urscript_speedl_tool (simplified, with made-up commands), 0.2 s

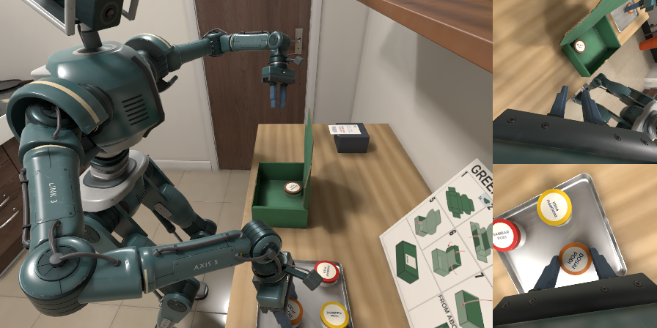R 53 608 323, 26 96 -9, -29 -1 -96, 57. L 85 404 930, -6 88 -48, -83 -31 -47, 26. Base. Camera 1417, -4 57 82, 100 6 0

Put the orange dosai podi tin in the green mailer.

right: speedl(in_tool([0.016, 0.003, -0.098, 0.00, 0.00, 0.00]), a=5)
right: rq_move(136)
left: speedl(in_tool([0.000, 0.000, 0.000, 0.00, 0.00, 0.00]), a=5)
left: rq_move(194)
set_base([0.000, 0.000, 0.00])
